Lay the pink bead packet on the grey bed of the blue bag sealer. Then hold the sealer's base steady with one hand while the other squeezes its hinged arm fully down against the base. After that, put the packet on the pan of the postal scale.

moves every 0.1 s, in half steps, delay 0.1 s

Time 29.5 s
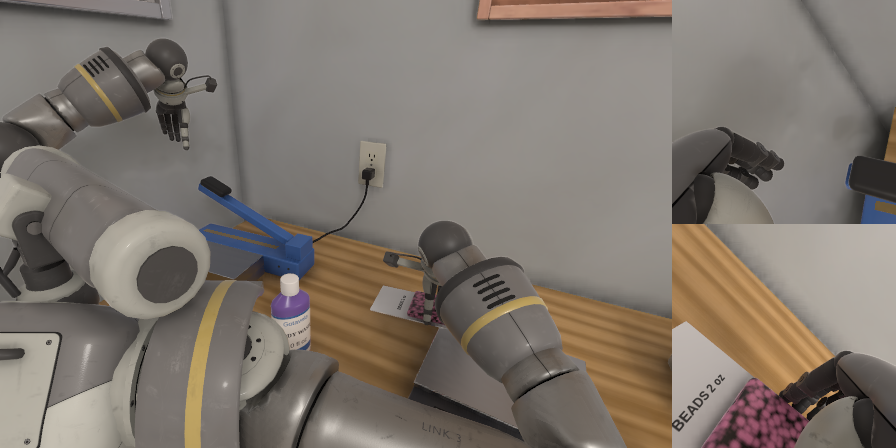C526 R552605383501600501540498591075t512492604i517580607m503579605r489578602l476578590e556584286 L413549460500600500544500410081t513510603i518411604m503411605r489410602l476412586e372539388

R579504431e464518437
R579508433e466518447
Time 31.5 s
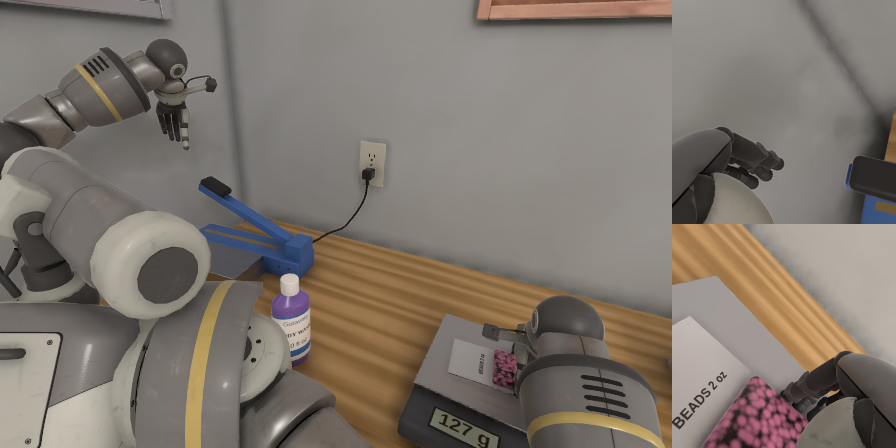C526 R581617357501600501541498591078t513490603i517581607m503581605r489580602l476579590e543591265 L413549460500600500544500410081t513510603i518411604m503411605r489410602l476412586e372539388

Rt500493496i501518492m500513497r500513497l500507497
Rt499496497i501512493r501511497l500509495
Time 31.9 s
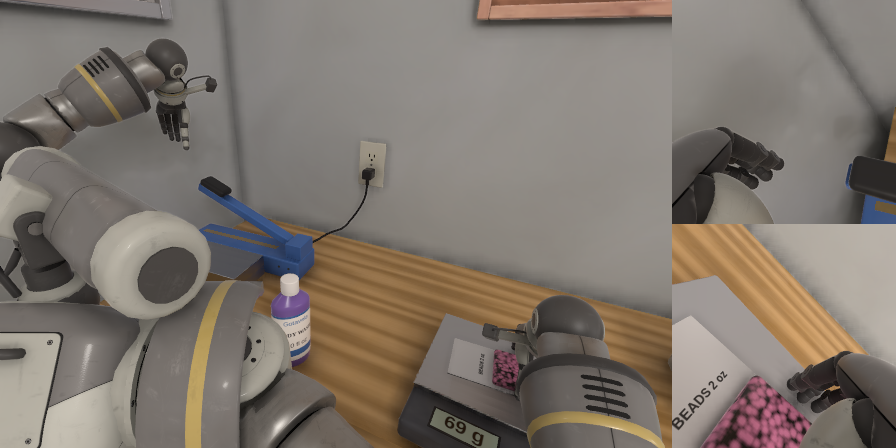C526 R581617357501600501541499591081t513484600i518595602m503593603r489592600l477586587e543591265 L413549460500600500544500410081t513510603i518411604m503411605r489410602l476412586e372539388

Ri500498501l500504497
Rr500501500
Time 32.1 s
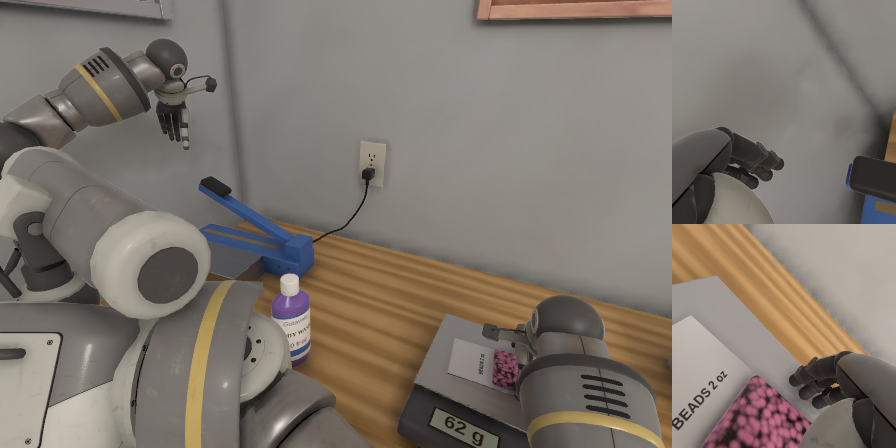C526 R581617357501600501541499591081t513484601i518596600m503594602r490594600l477590584e543591265 L413549460500600500544500410081t513510603i518411604m503411605r489410602l476412586e372539388

R500498500l500501499
R500488500l499503498
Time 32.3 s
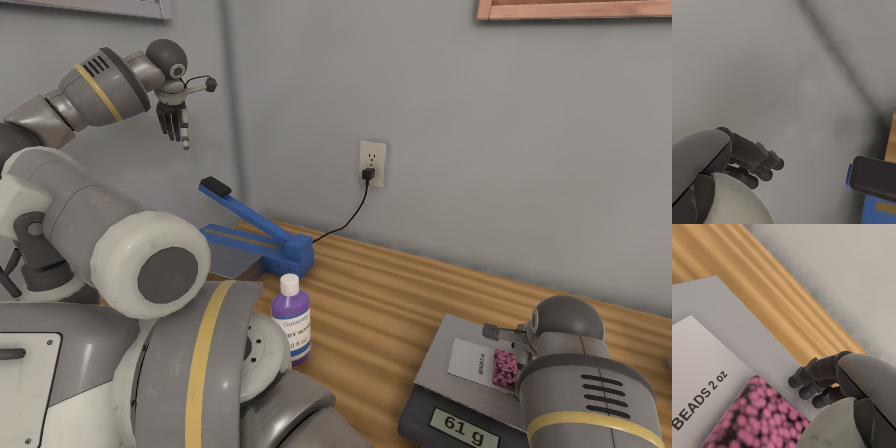C526 R581617357501600501541499591081t513484601i518594601m503595602r490595600l477591584e543591265 L413549460500600500544500410081t513510603i518411604m503411605r489410602l476412586e372539388

R500472498
R498450496
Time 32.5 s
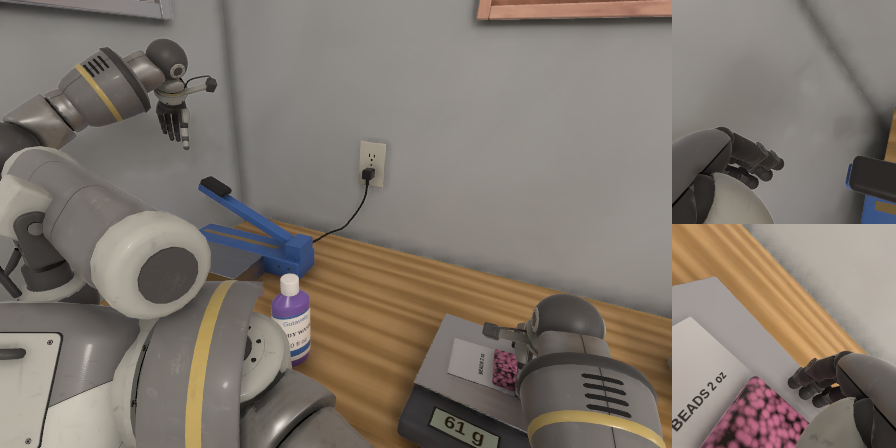C526 R581616357501600501541499591081t513484601i518594601m503595602r490595600l477591584e543591265 L413549460500600500544500410081t513510603i518411604m503411605r489410602l476412586e372539388

R496434490e506486504
R491424480l500499500e502488500
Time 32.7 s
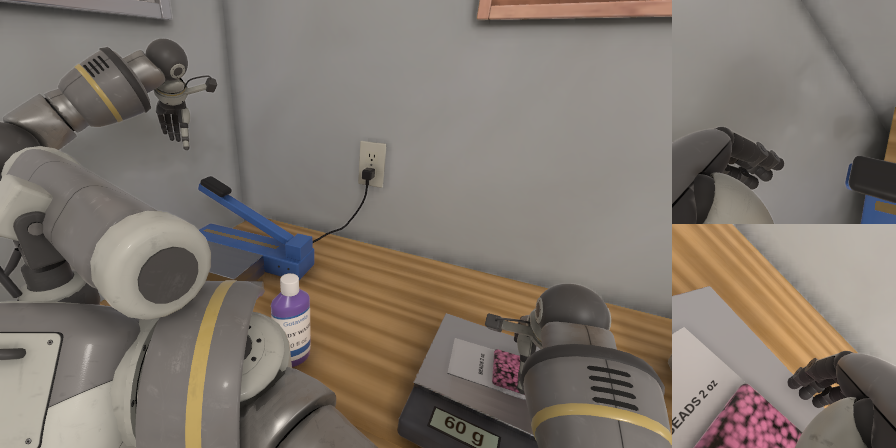C526 R581611357501600501541499591081t513484601i518594601m503595602r490595600l476593582e544589265 L413549460500600500544500410081t513510603i518411604m503411605r489410602l476412586e372539388

R485422471l500499500e498486494
R485442469
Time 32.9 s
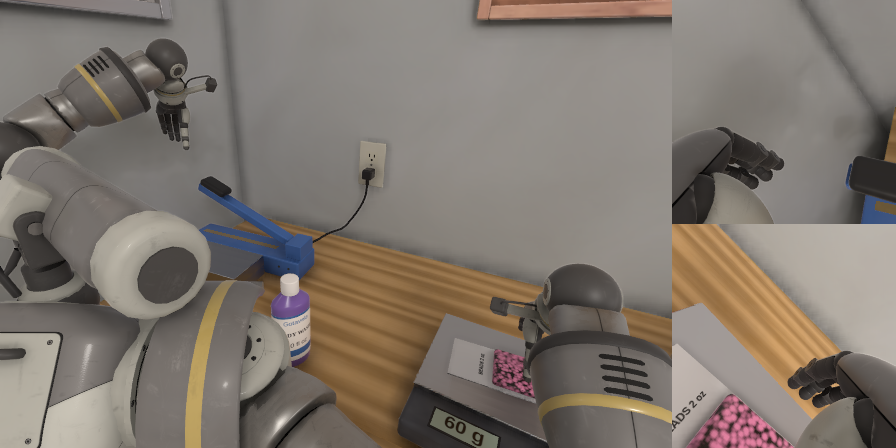C526 R580603355501600501541499591081t513484601i518594601m503595602r490595600l476593582e544588265 L413549460500600500544500410081t513510603i518411604m503411605r489410602l476412586e372539388

R489466474
R495486484
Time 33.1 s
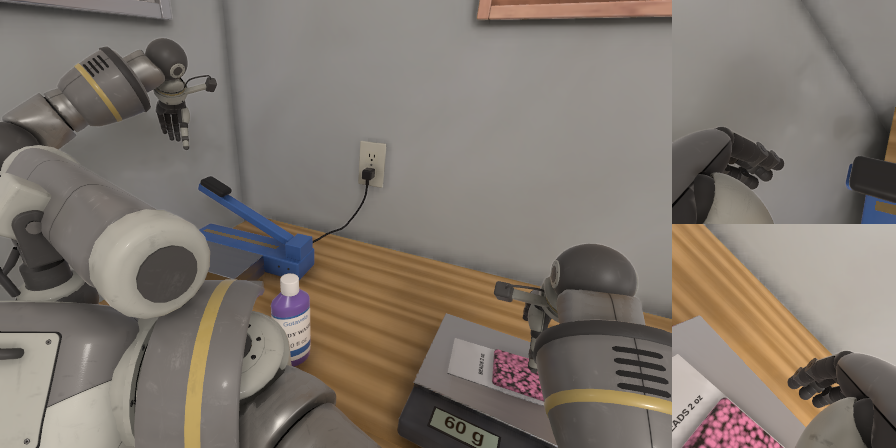C526 R578595351501600501541498591081t513484601i518594601m503595602r490595600l476592582e543586264 L413549460500600500544500410081t513510603i518411604m503411605r489410602l476412586e372538388

hold
Rl500500501
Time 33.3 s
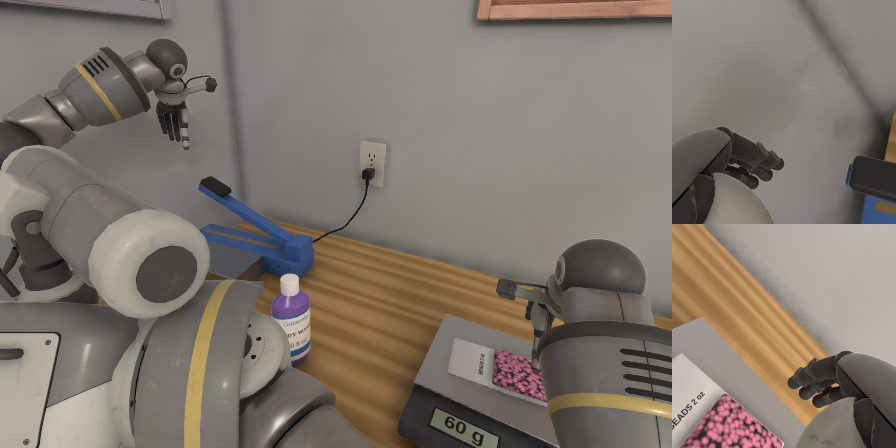C526 R577594349501600501541499591081t513484601i518594601m503595602r490595600l476592582e542586263 L413549460500600500544500410081t513510603i518411604m503411605r489410602l476412586e372539388

R500500500
hold
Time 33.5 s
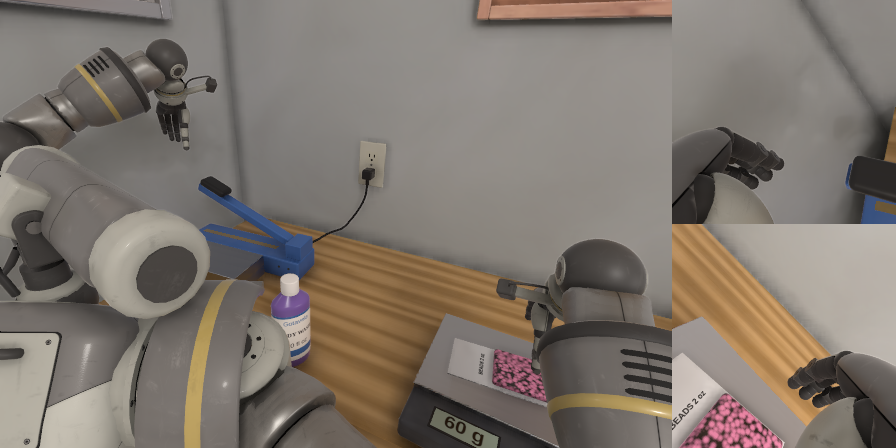C526 R577594349501600501541499591081t513484601i518594601m503595602r490595600l476593582e542586263 L413549460500600500544500410081t513510603i518411604m503411605r489410602l476412586e372539388

hold
R500498500
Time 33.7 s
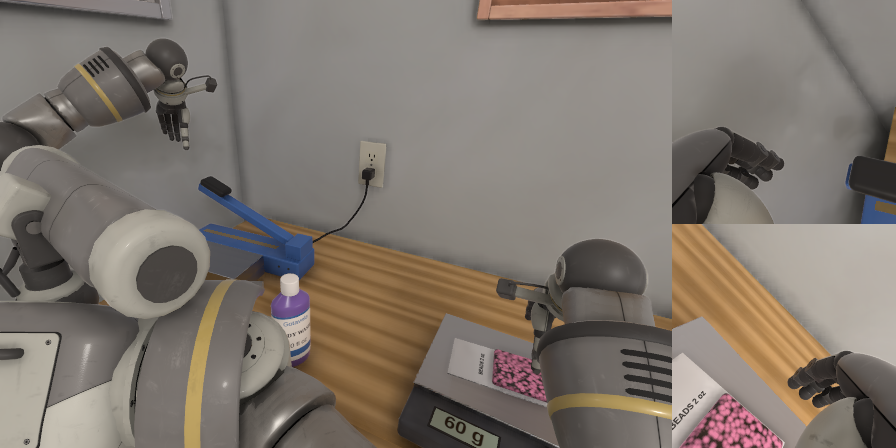C526 R577594349501600501541499591081t513484601i518594601m503595602r490595600l476592583e542586263 L413549460500600500544500410081t513510603i518411604m503411605r489410602l476412586e372539388

hold
hold
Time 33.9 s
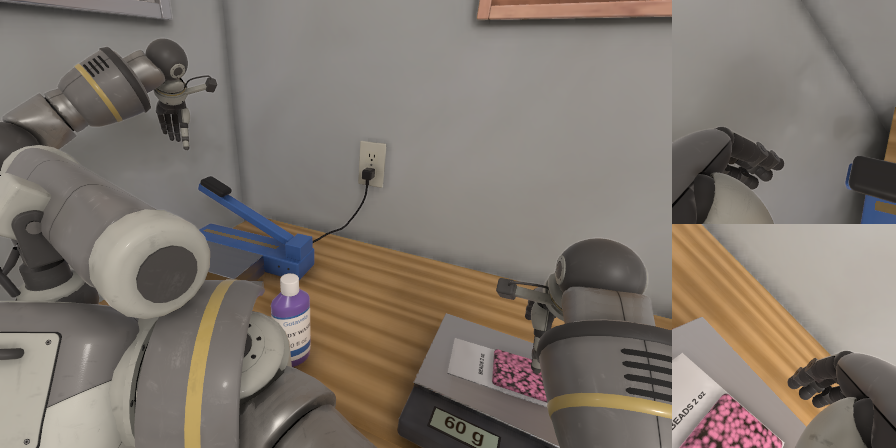C526 R577593349501600501541499591081t513484601i518594601m503595602r490595600l476592583e542586263 L413549460500600500544500410081t513510603i518411604m503411605r489410602l476412586e372539388

hold
hold
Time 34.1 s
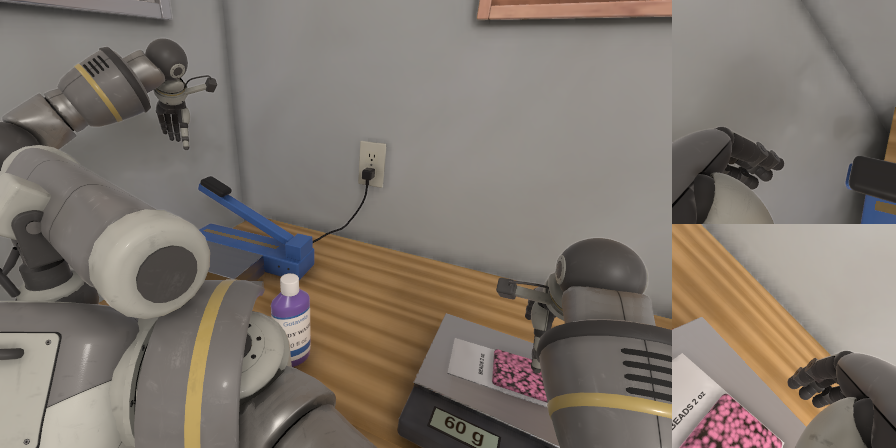C526 R577593349501600501541499591081t513484601i518594601m503595602r490595600l476592583e542586263 L413549460500600500544500410081t513510603i518411604m503411605r489410602l476412586e372539388

hold
hold
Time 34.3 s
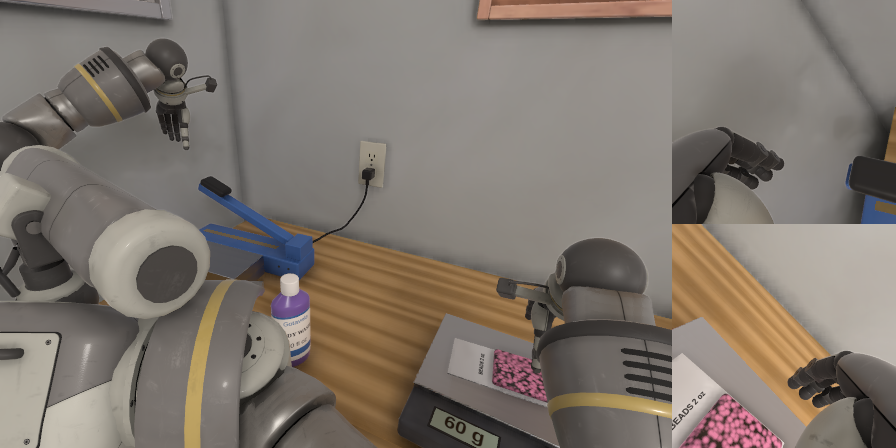C526 R577593349501600501541499591081t513484601i518594601m503595602r490595600l476592583e542586263 L413549460500600500544500410081t513510603i518411604m503411605r489410602l476412586e372539388

hold
hold
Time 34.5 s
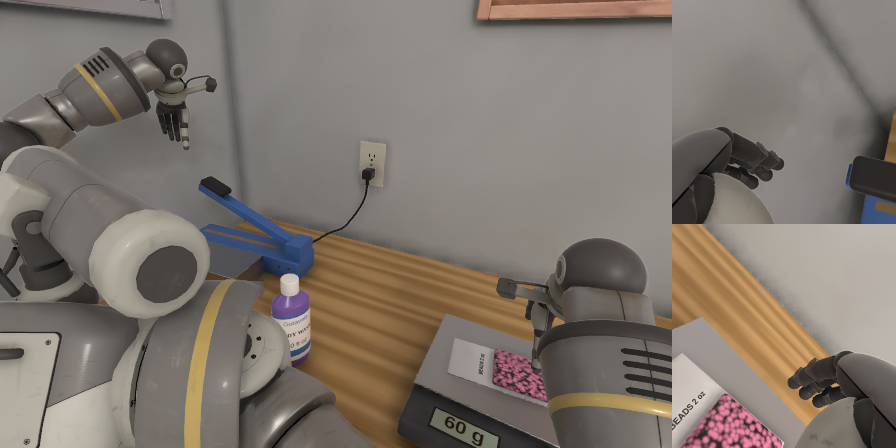C526 R577593349501600501541499591081t513484601i518594601m503595602r490595600l476592583e542586263 L413549460500600500544500410081t513510603i518411604m503411605r489410602l476412586e372539388

hold
hold
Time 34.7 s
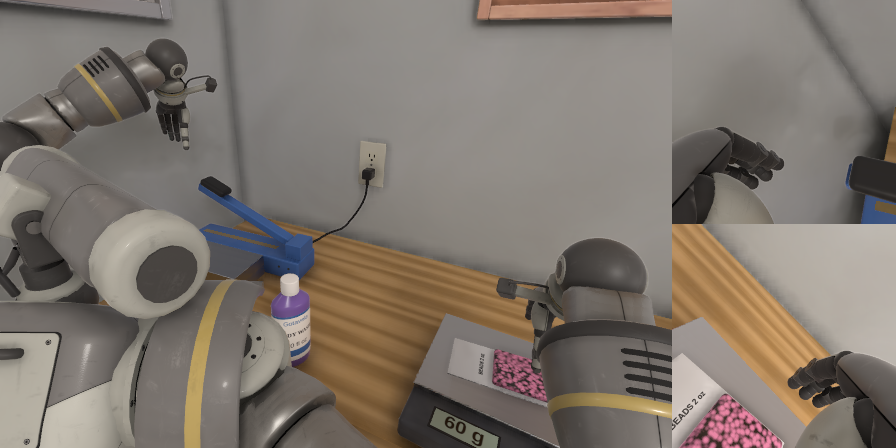C526 R577593349501600501541499591081t513484601i518594601m503595602r490595600l476592583e542586263 L413549460500600500544500410081t513510603i518411604m503411605r489410602l476412586e372539388

done
